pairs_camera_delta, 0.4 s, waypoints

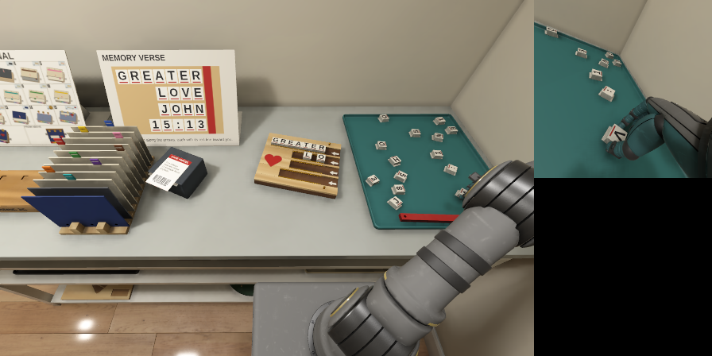R 583 42 733, -18 45 87, 70 -57 44, 14, tips 13 19 105, 13 54 106, 5 37 62. Base. Head 0 53. Camera 634, 0 -61 -79

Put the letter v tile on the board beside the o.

position x=-37 y=-36 z=-25 rotation rx=-0.6 ry=-6.7 rz=-10.4 grip=-14 thumb thumb_x=+1 thumb_y=+14 thumb_z=-4 index index_x=+1 index_y=-13 index_z=-4 middle middle_x=+0 middle_y=+0 middle_z=-5
